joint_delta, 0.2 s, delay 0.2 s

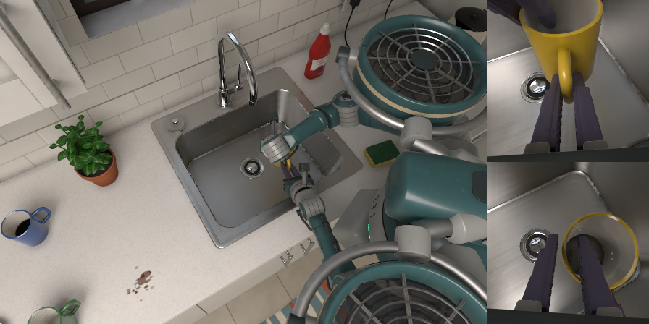R joints 59 32 -74 86 -142 109 125, 386 -278 217, 9 -56 -83, -98 -19 3, 22. L joints 23 -14 -58 64 20 -31 170, 329 -236 175, 39 -75 -54, -89 -46 0, 11. Torso joints 654. Camera 336 287 1141, 12 -46 -88, -97 -26 0

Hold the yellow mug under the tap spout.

R511501496506511508502510 L500500500500501505499489
